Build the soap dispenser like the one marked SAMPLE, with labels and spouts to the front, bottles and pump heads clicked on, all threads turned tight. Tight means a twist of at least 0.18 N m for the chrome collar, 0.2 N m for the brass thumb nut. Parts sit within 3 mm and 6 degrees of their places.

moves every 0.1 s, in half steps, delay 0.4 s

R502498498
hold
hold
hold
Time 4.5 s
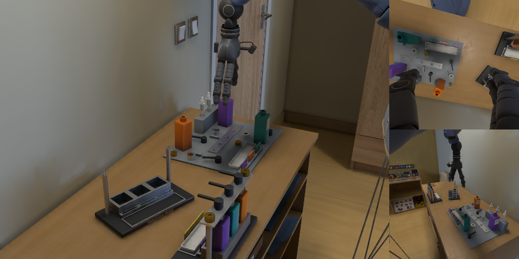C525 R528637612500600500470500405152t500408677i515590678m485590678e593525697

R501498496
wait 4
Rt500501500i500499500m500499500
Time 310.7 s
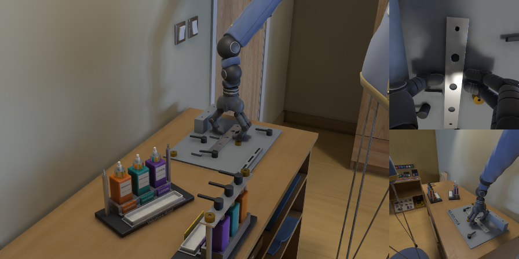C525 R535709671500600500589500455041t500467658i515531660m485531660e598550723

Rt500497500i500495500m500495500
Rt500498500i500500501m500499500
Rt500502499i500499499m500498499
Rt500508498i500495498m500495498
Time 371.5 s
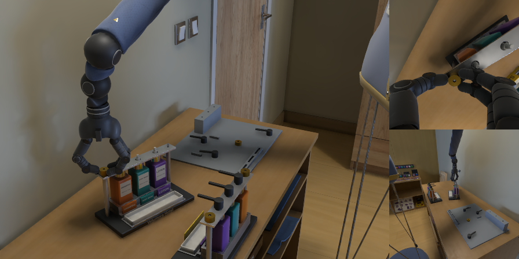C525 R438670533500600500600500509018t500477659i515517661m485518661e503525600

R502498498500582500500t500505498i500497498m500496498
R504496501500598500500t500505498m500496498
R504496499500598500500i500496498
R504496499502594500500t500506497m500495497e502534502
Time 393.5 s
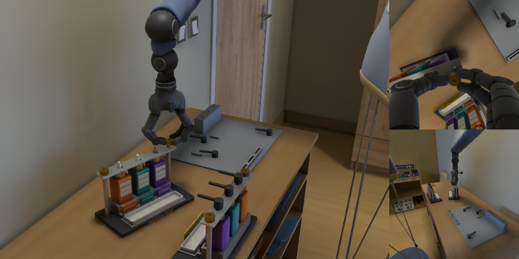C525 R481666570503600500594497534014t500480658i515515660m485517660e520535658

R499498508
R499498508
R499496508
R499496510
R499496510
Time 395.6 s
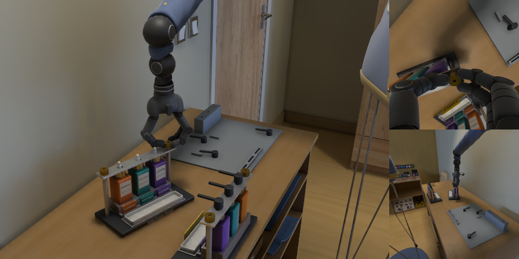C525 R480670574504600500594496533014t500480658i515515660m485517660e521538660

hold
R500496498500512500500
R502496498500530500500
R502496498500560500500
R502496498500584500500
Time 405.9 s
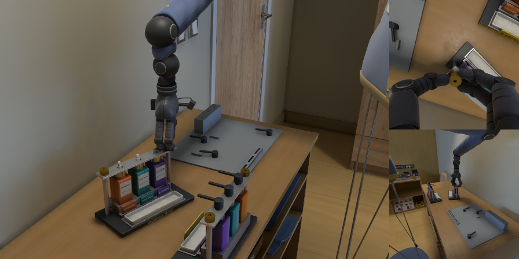C525 R481671574500600500486500401014t500480658i515517660m485517660e525550665

R503496496502480500500t500497500i500503500m500503500
R501498496500450500500t500497500i500503500m500503500e497488495
R500498498500422500500m500503500
R500496500500410502500
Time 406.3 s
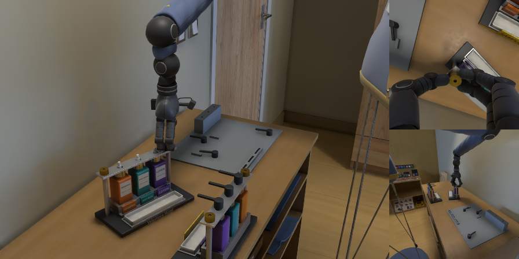C525 R481671574500600500489500401015t500480659i515517660m485518661e526550666

R502498498500408500500e495480495
R500496498502406500500i500501500
R500496498502406500500
R500496498500408500500e495480493
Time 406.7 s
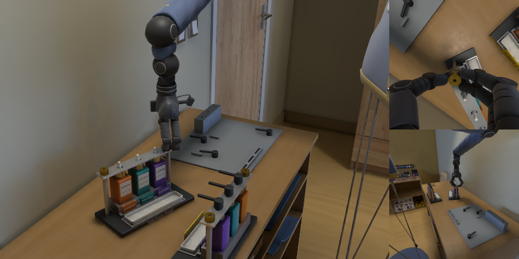C525 R480671574500600500533500405021t500477659i515520660m485521661e524547664

R502496498500406500500
R503496496500406502500
R503498496500404500500
R503496496500412500500e491476491
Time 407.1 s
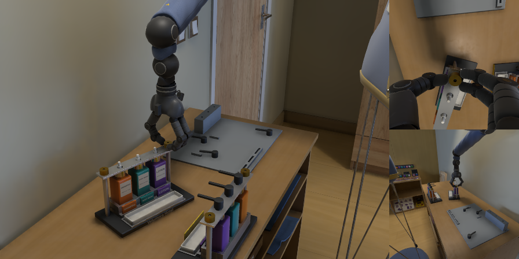C525 R480671574500600501587501450022t500476659i515521660m485521661e523543663

R503498496500450500500
R500496498500484500500
hold
hold
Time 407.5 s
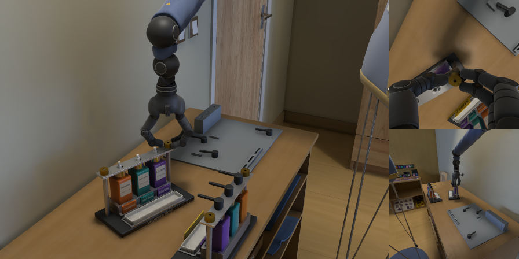C525 R480670574499600500598500520022t500476659i515521660m485521661e522538661

R502496498500502502500t500506500i500495500m500494500
R502496498500504502500
R502498498500510500500i500495500
R502498498500514500500t500499499i500494499m500499499
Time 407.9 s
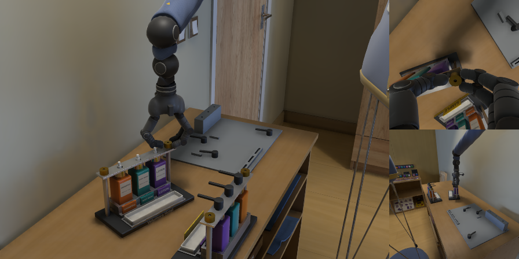C525 R480670574500600500594500534022t500476659i515521660m485521661e521535660

R502498498500520500500t500501498i500498499m500497498
R502498498500530500500t500504497i500497498m500495497
R502498498500556500500t500506497i500497497m500494497
R502498500500584500500t500504498i500498498m500496498e502522502
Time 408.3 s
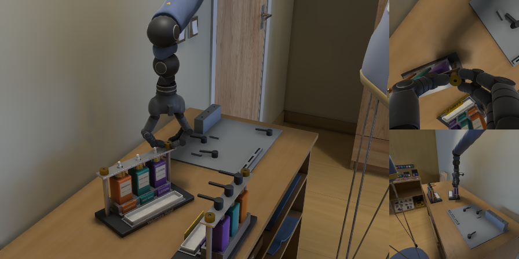C525 R480670574499600500596501529015t500480659i515517661m485518661e522536661

R502498500500594500500t500504498
R502496498500594500500t500505498i500496498m500495498
R504496499500592500500m500494497
R504496499500594500500e505520507
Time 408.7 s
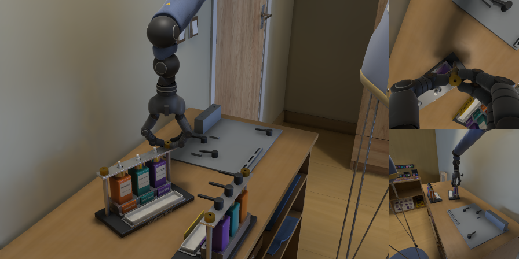C525 R480671574499600500600501495015t500480658i515517660m485518660e522538662

R504496499500594500500
R504496499500594500500
R504496499500594500500
R505496497500592500500e504516503
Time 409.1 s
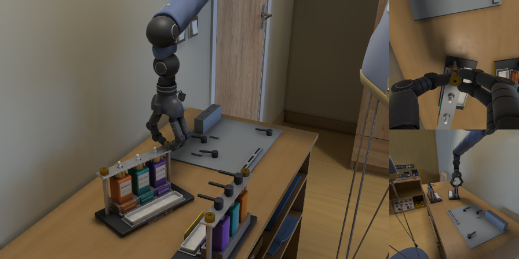C525 R480671574499600500572500430015t500480658i515517660m485518660e524544664

R503496496500568500500
R503498496500530500500
hold
R502496498t500503498i500498499m500496498
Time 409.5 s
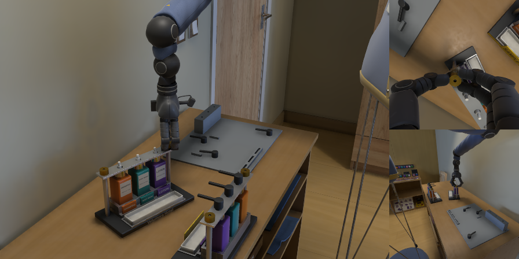C525 R480671574499600500508500400015t500480658i515517660m485517660e525548665

Rt500503499
Rt500502499i500499499m500498499
R502496498502496500500t500501500i500500499m500501500e493488491
R502496498502492500500t500498500i500502500m500502500e493476493
R502498498500488500500t500497500i500503500m500503500e495478495
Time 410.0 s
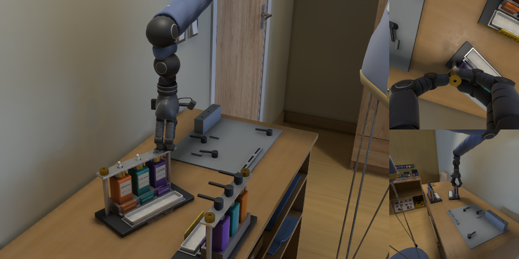C525 R481671574499600500486499401015t500480658i515517660m485517660e525549666

R502498498500464500500t500497500
R500496498500432500500e493482491
R500496498500414500500t500500499i500502500m500502500
R500496500500408500500t500501500m500501500
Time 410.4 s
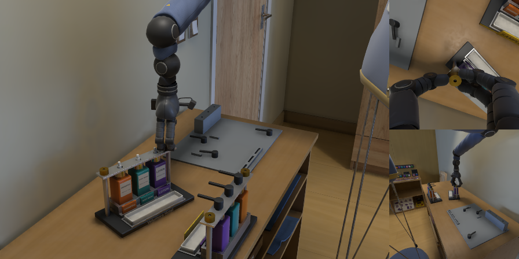C525 R481671574499600500490500400017t500478658i515518660m485519660e524546664

R502498500500406500500e495482493
R500496498500410500500e495488493
R501496496502412500500
R503498496502410500500
